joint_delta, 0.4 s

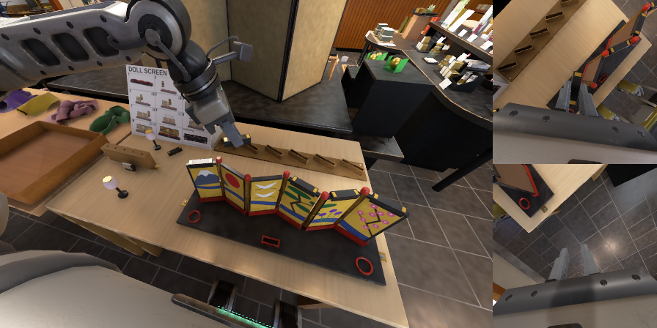R joints 132 78 -123 100 -80 97 -45, 390 -430 262, 0 0 -100, 91 -42 0, 24. L joints 103 56 -86 126 -81 74 12, 382 122 277, 20 -34 -92, -87 -50 0, 16. Torso joints 393. Base. Head 16 48. Camera 116 22 504, 64 18 -74, 28 -96 0

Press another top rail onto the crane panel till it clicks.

R501500500500501501500501 L503375504496493480546484
